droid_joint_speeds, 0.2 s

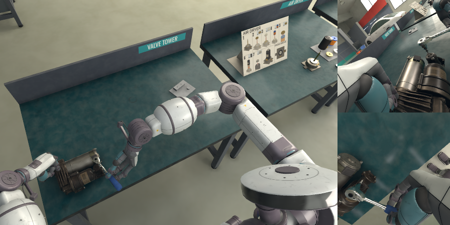R joints 128 10 -90 94 -73 59 -13, 626 346 135, -15 93 -33, -10 -35 -93, 12, tips 22 40 153, 34 71 154, 9 75 154. L joints 111 69 -70 69 125 -68 -64, 812 538 97, 12 -16 -98, -55 81 -20, 0, tips 30 -55 100, 25 -63 154, 8 -54 93. Torso joints 276. Base. Camera 209 401 1134, 45 -37 -81, -58 -81 5

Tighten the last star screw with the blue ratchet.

[-0.21, -0.05, 0.27, -0.67, 0.58, 1.02, -1.89, 1.00, 0.000, 0.000, 0.000, 0.000, 0.000, 0.000, 0.000, 0.000, 0.000, 0.00, 0.00, 0.00, 0.00, 0.00, 0.00, 0.00, 1.00, 0.000, 0.000, 0.000, 0.000, 0.000, 0.000, 0.000, 0.000, 0.000, 0.000, 0.000, 0.000, 0.00]
